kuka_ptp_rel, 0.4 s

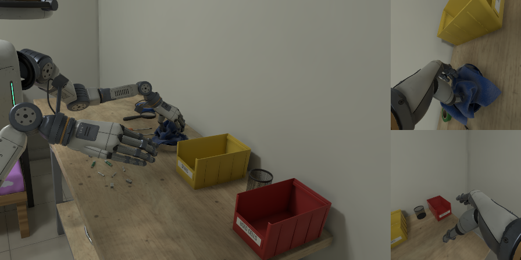R joints 36 29 -38 138 15 -78 83, 447 -1 312, 39 65 -65, 92 -21 34, 96, tips 15 -12 123, 21 106 124, 4 106 125, -13 107 122, -28 104 102. L joints -9 51 41 68 61 -56 -55, 343 640 79, 4 34 -94, -100 2 -4, 47, tips 15 -16 124, 21 -77 125, 4 -79 125, -13 -78 122, -28 -80 109. Torso joints 707. Camera 725 -637 665, -19 90 -39, 96 25 9

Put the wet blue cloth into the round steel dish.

L: PTP_REL {A1 -1.99, A2 3.94, A3 4.06, A4 5.97, A5 -0.22, A6 -6.88, A7 5.83}
L: GRIP(56.8)
L: SET_thumb({thumb_x -1.1, thumb_y 18.1, thumb_z 1.6})
L: SET_index({index_x 0.0, index_y -11.2, index_z 0.8})
L: SET_middle({middle_x 0.0, middle_y -6.5, middle_z 0.8})
L: SET_ring({ring_x 0.0, ring_y -6.5, ring_z 0.0})
L: SET_little({little_x 0.0, little_y -5.9, little_z 0.1})
